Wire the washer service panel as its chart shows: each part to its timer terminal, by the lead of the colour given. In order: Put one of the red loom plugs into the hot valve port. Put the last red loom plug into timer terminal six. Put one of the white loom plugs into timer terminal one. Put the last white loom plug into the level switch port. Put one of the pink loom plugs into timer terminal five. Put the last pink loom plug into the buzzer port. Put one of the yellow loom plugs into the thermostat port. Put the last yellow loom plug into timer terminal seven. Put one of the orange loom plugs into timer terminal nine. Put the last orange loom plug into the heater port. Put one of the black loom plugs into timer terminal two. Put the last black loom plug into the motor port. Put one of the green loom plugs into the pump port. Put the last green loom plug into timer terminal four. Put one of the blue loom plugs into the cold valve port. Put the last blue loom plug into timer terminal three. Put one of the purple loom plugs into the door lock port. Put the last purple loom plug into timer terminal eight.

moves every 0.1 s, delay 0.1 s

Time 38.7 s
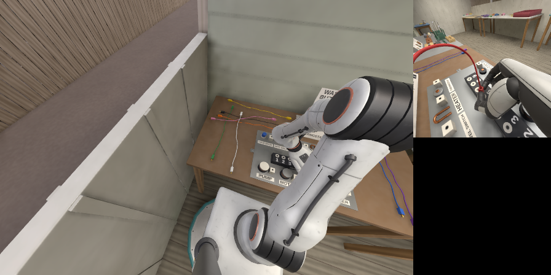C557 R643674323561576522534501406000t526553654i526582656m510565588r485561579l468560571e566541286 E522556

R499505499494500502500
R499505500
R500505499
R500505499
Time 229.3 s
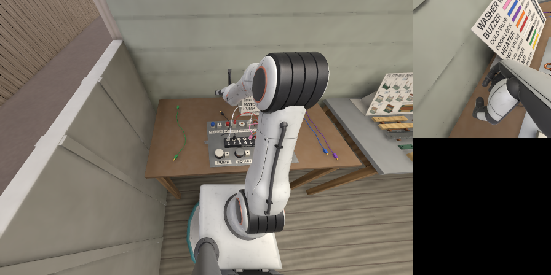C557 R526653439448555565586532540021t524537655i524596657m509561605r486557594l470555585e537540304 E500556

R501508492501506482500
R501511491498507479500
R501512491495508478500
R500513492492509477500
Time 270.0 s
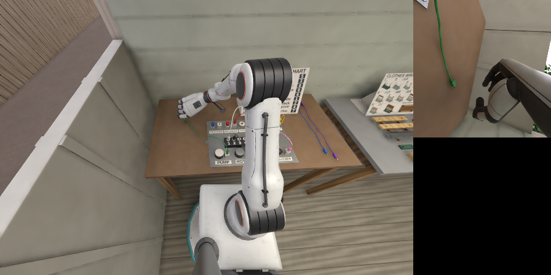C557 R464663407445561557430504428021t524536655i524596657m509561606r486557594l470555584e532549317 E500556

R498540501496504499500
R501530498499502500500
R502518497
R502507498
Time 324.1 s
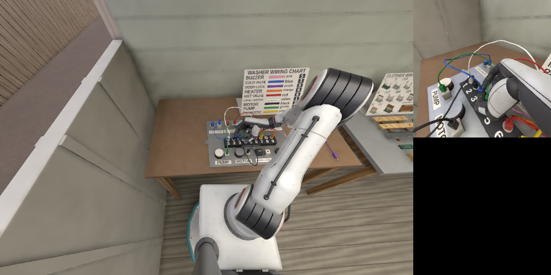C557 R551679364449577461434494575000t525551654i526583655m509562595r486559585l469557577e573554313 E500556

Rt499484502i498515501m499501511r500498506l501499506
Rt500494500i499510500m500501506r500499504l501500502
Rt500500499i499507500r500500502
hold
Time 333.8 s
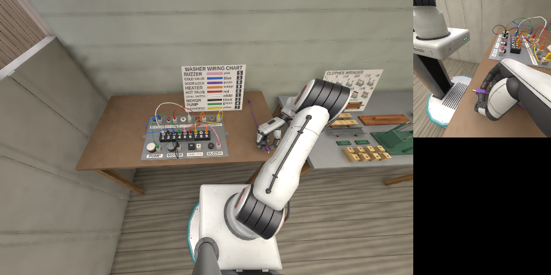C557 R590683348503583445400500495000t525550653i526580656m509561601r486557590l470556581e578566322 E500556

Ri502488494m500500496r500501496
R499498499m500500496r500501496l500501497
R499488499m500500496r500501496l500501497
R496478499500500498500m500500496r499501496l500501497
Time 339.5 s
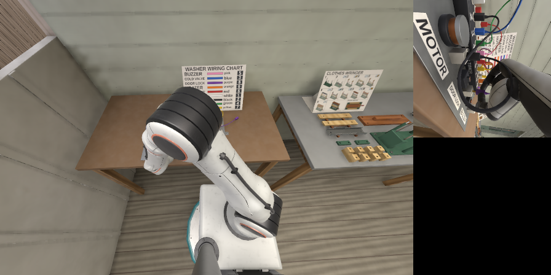C557 R492673353580557521486484598000t524550655i526579658m509564588r486561579l469559572e493546285 E500556

Rt502515493i503484491
Rt503518491i504482489
Rt504521490i505479488r499500500
R502501499t504524487i505476484
R502505499t505527485i506474482
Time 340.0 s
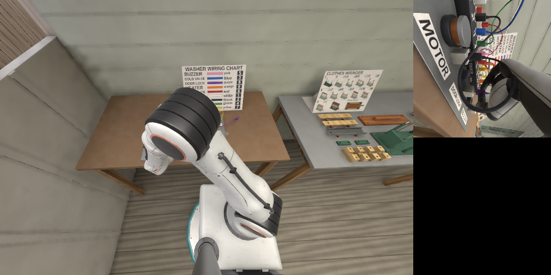C557 R491674353579557521486484598000t523550655i526580658m509564588r486562579l469559572e492547285 E500556

R503508499t505528484i506472481
R503509498
R504510497
R504508498
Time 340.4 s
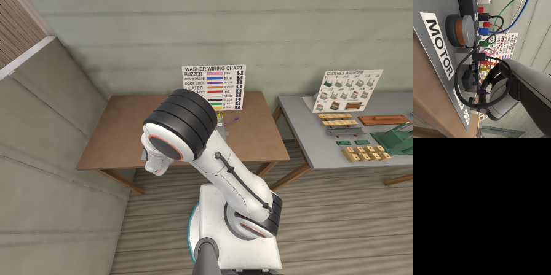C557 R492676353579557521486484598000t521551654i526580658m509564588r485562579l469559572e491548286 E500556

R504505498
hold
R504505497
hold
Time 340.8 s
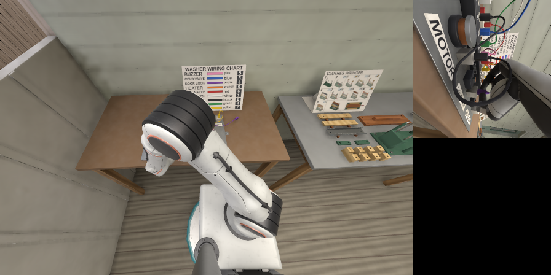C557 R491677353579558521486483598000t521552654i526580658m509564588r485562579l469559572e490549286 E500556

hold
R503502499
R501499499
R501499499
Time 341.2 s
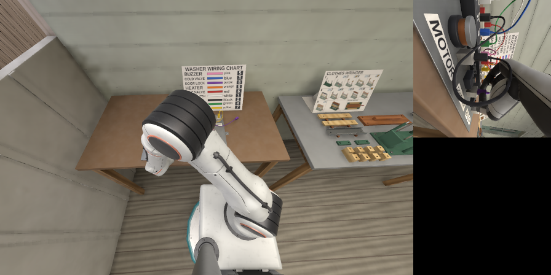C557 R491677353579558521486484598000t521552654i526580658m509564588r485562579l469559572e490548286 E500556

R501498499
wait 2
Rt505521489i504478486
Rt502507497i501492496
R501499499t500499500i500501500
Rt500499500
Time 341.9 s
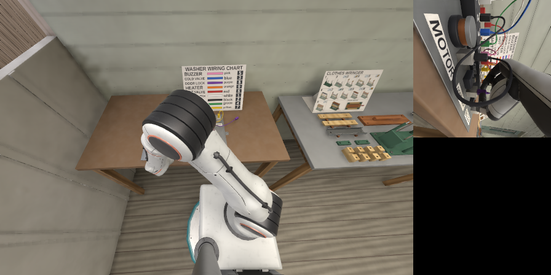C557 R491677353579557521486484598000t521551654i526580658m509564588r485562579l469559572e490548286 E500556

Rt500498500i500502500
Rt500498500i500502500
Rt501494500i500506499m500499503r500499502l500499502
Rt501489501i498513498m500499508r500500505l501496504
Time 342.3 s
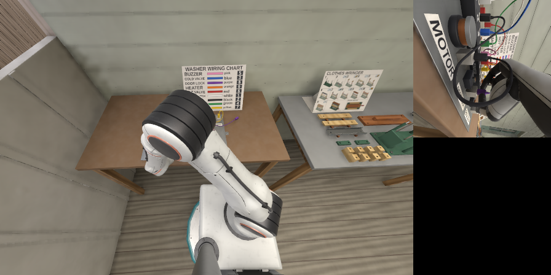C557 R491677353580557521486484598004t521548654i526584659m509564589r485561579l469559572e490548286 E500556

Rt501487502i498513499m500499508r500499506l500499506
Rt501493500i498507499m499500509r501495507l502497506
Rt501498499m499500508r500497508l501499507
Rm500499507l501499506
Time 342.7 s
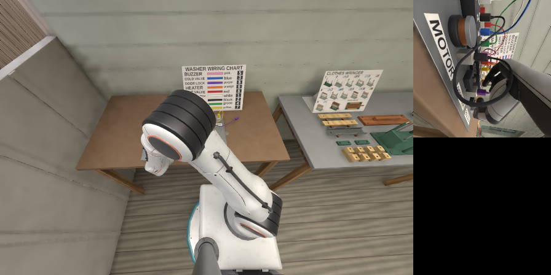C557 R491677353580557521486484598022t523536655i524597657m509562598r486559586l469556578e490548286 E500556

Rr500500503
Rt501500500r500500502
Rr500500502l501500501
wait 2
R494492497500499500500
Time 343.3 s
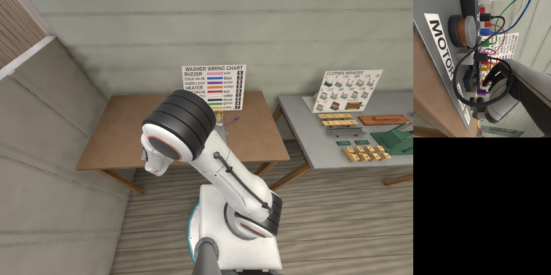C557 R491677353579557521486484598021t524536654i524596657m509561605r486557594l470555585e490548286 E500556

R487482495500498500500
R483471495
R486464498501500501500
R499460507503506506500
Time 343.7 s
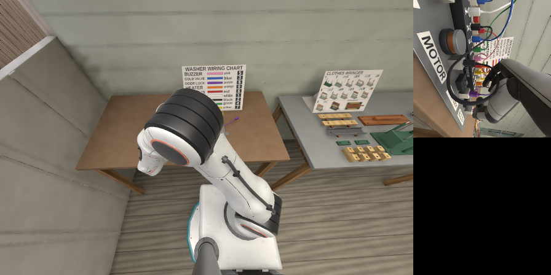C557 R485667352579557522484484597021t524536654i524596657m509561605r486557594l470555585e493545282 E500556

R515462516506513511500
R524468520508517515500
R525473520510518517500
R525476519512519516500
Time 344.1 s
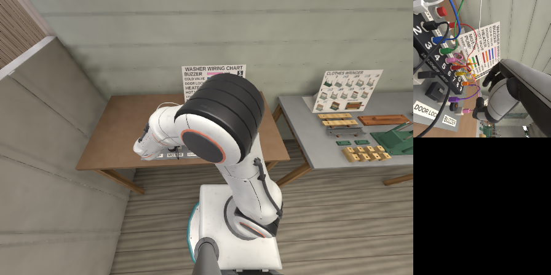C557 R491653358570570514507474596021t524536654i524596656m509561605r486557594l470555585e506538280 E500556

R524478519512519515500
R524479518512519515500
R524481518513519514500
R524484518513519513500
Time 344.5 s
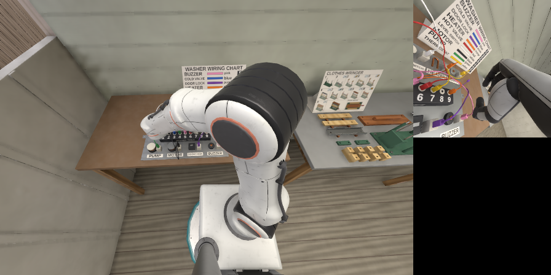C557 R500644366554584509542464583021t524536654i524596656m509561605r486557594l470555585e516534279 E500556

R525485518513520513500
R526488518513520512500
R526491518513521511500
R526494519513521510500
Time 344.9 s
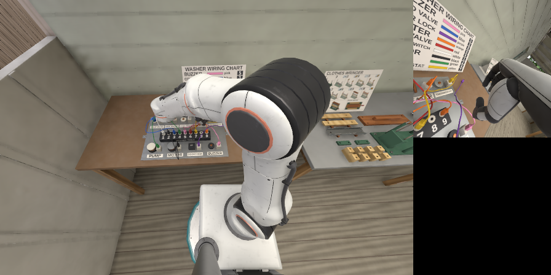C557 R510639374539591511572462558021t524536654i524596656m509561605r486557594l470555585e522533280 E500556

R526497519513521509500
R527502520513522509500
R526507520512522508500
R526512520512523506500
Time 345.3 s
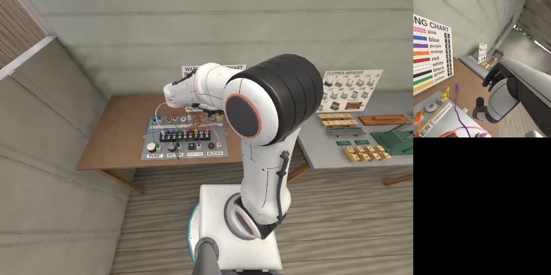C557 R520639384529594518591467523021t524536654i524596656m509561605r486557594l470555585e522534286 E500556

R526515520513523505500
R525520519512523505500
R524523518512524505500
R523526518513524504500
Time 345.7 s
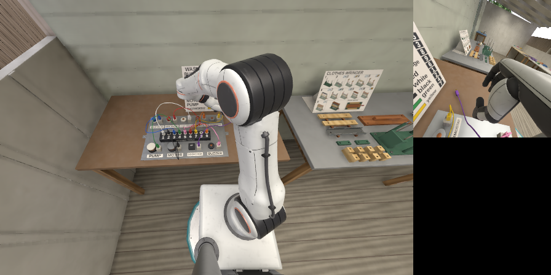C557 R531647393529593524595475483021t524536654i524596656m509561605r486557594l470555585e520539298 E500556

R523528519513523503500
R524529519512523502500
R524530520512523502500
R525532521513522502500
